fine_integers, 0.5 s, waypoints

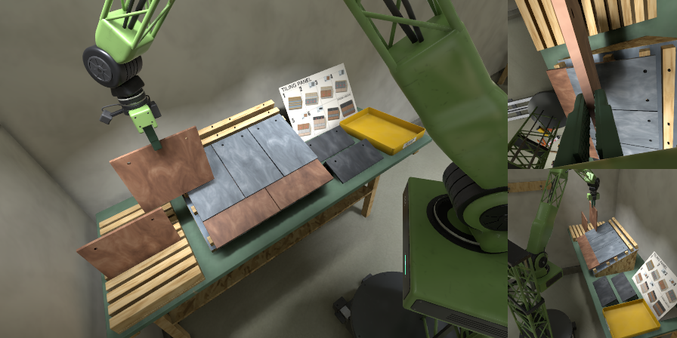R 851 123 343, 0 0 -100, 82 -57 0, 9. Camera 321 501 712, 39 -65 -65, -90 -40 -15
85141,12311,34287,-27855,-14494,-58,855

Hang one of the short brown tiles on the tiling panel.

73441,-3925,35393,-26905,-14977,538,0
